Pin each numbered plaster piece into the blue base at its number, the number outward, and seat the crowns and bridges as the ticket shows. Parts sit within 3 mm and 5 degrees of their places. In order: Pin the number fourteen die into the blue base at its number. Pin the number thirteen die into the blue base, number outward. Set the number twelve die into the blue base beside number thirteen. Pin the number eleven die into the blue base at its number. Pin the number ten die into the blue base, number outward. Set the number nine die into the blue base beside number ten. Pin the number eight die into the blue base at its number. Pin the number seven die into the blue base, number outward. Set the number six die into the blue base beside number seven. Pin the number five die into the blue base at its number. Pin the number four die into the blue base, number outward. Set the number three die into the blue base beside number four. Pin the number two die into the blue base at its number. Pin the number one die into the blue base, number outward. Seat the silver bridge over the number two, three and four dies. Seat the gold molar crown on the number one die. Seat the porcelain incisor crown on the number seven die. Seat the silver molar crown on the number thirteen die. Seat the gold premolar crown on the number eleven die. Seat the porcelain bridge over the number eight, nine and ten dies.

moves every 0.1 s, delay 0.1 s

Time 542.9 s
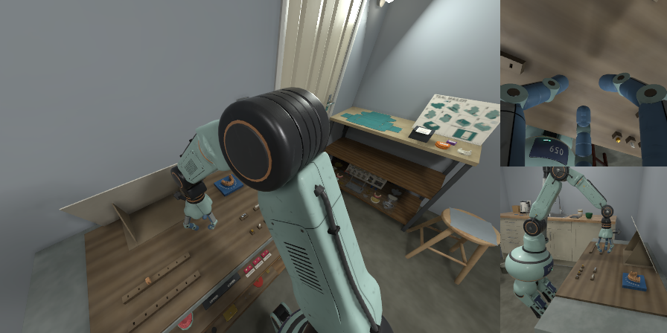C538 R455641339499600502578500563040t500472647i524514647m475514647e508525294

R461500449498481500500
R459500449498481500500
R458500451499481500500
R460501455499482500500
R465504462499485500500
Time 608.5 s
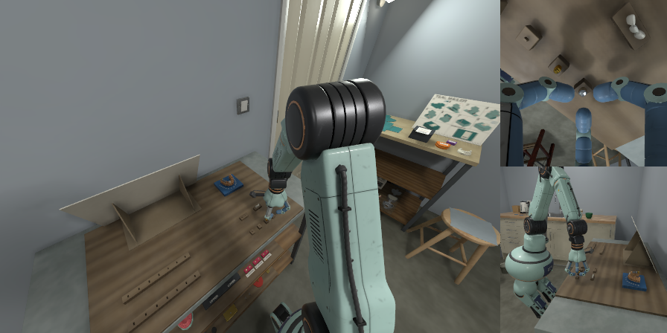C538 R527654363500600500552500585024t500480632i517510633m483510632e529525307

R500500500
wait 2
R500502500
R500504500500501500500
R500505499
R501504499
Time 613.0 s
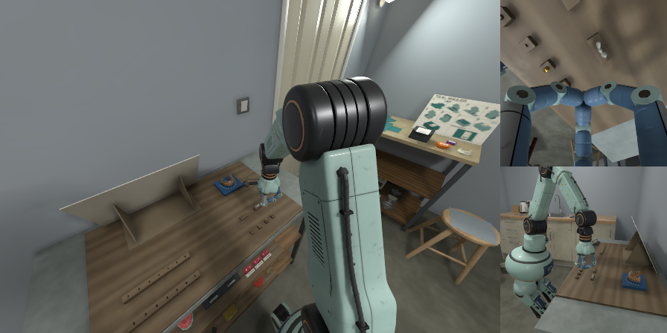C538 R518643372500600500536500593003t500491633i508504632m491505633e528524305

R467501536500478501500
R467501536500478501500
R468500536500478501500i499500500m502499498
R468500535501477501500
R469501534501477500500
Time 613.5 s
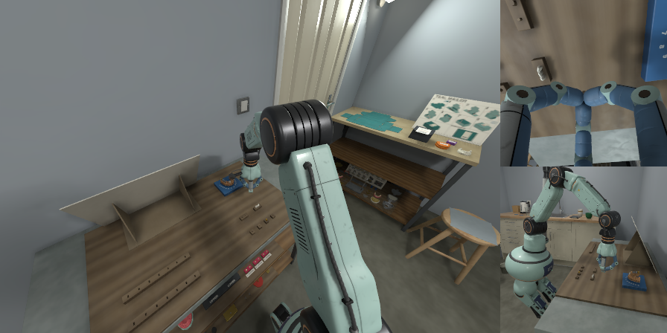C538 R500642392500600499494501600003t500491633i508504633m491505633e521535318

R471501531501478500500
R472501530500477501500
R474500529500477501500
R476500526501478501500
R478501523501479501500
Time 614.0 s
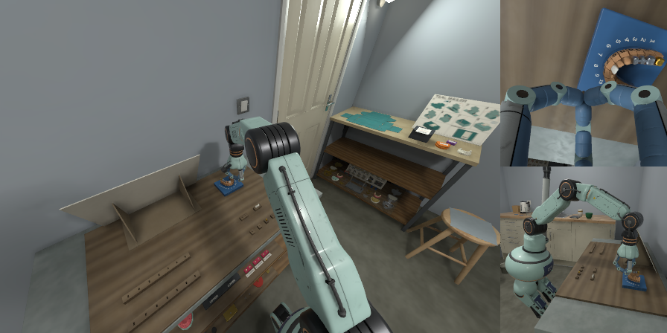C538 R485642409501600499452501588003t500491633i508505633m491505632e513551331

R482501519500481500500
R486501516500483500500
R490500512501487500500
R493500508501491500500
R496501504500494501500
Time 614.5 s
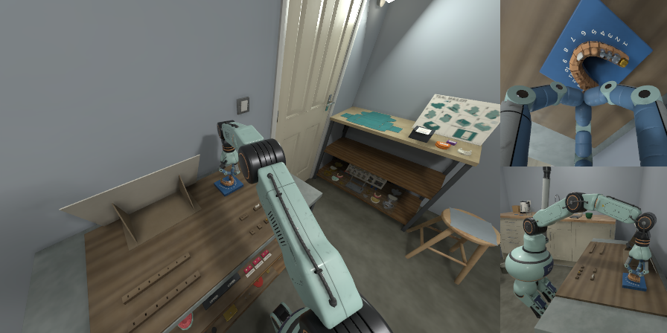C538 R477643417501600500427501569003t500491633i508505633m491505632e509565338

R498502502500497501500
R500503501
hold
R500501500
hold
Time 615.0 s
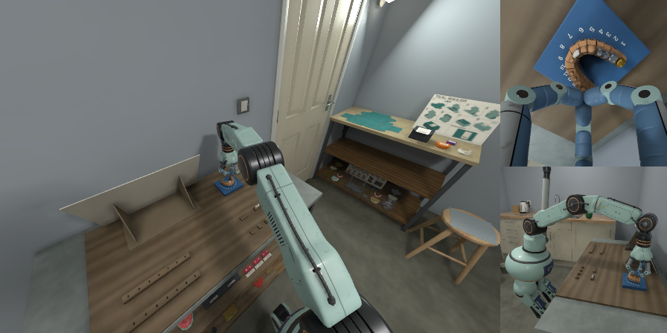C538 R476644418500600500425500566003t500491633i508505633m491505632e508568339

hold
R500501500
R501503500
R501504500
R500504500
R500503500
R500502500
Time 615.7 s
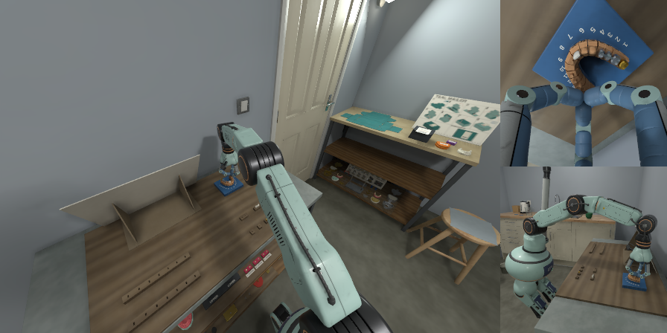C538 R476645418500600500425500566003t500491633i508505633m491505632e508568339

R500502500
hold
R500501500
R500501500
R500502500
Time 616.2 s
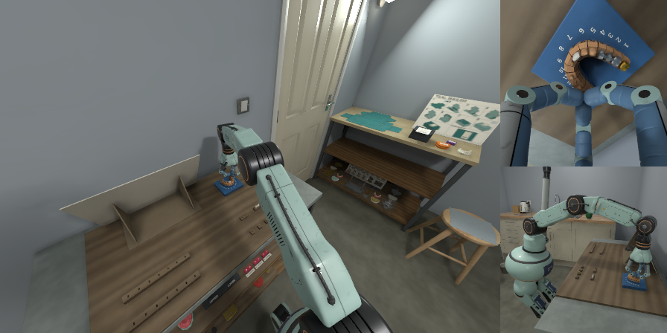C538 R476646418500600500425500566003t500491633i508505633m491505632e508568339

hold
R500501500
R500502500
hold
R500500500i498500499
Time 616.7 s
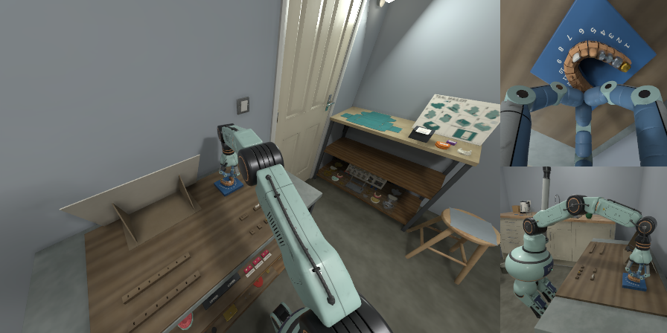C538 R476647418500600500425500566003t500491632i508505633m491505632e508569339

hold
hold
hold
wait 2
Rm502499499
Ri499500500m501500500
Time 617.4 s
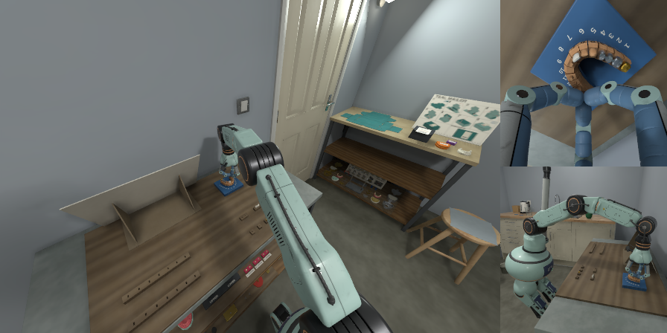C538 R476647418500600500425500566003t500491632i508505633m491505632e508569339

Rt500499500i501500500m499500500
Rt500497500i503502500m497502500
Rt500494500i505503500m495503500
Rt500488501i509505500m492504500
Rt500488501i507504500
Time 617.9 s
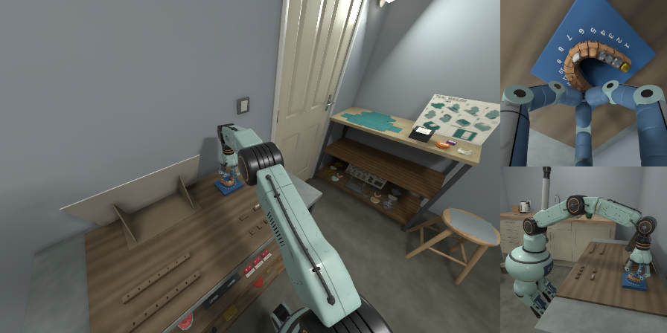C538 R476647418500600500425500566008t500488632i511506633m489506632e508569339

Rm496502500
Rt500499500
Rt500502500
Rt500503500
hold
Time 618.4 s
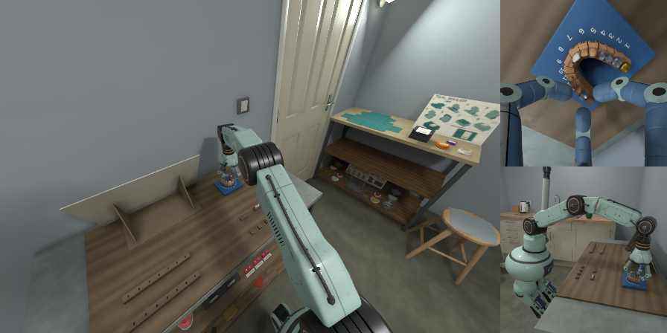C538 R476647418500600500425500566025t500479633i517510633m483509632e508569339

hold
R500497499t500501500i499500500m501500500
R502494497500502500500
R508494489500509500500
R515496479500517499500
R525497465500528499500
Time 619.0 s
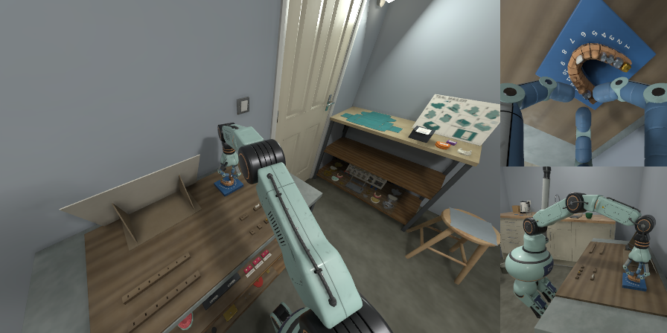C538 R477645416500600500429500570022t500481633i517510633m483509632e509564337

R533498452500538500500
R538498445500543500500
R540499443499545500500
R541500442499546500500
R541501441499546499500
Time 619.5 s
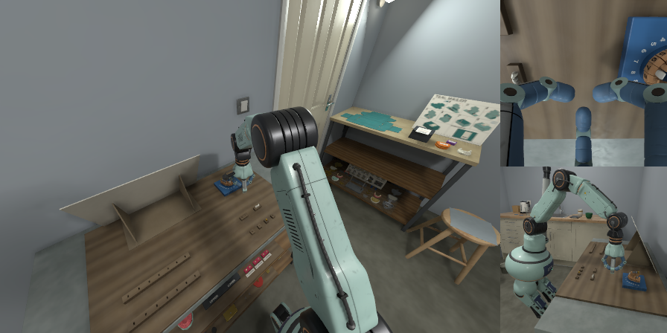C538 R495644391500600501491499600022t500481633i517510633m483509632e518537320

R540504442499545499500
R538509445499544499500
R530515457499535499500
R522520468499526500500
R513518482499515500500
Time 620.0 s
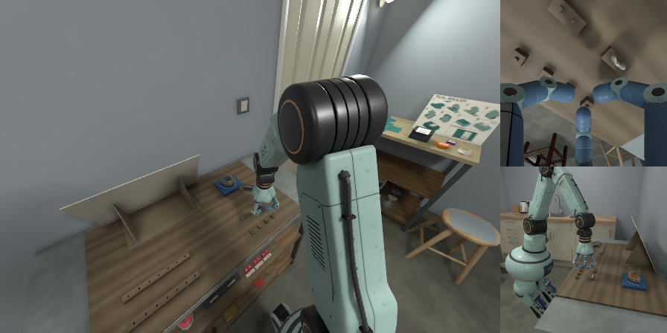C538 R516648362500600501566499575022t500481633i517510633m483509632e526523302

R506513492499506499500
R501507498
hold
hold
hold
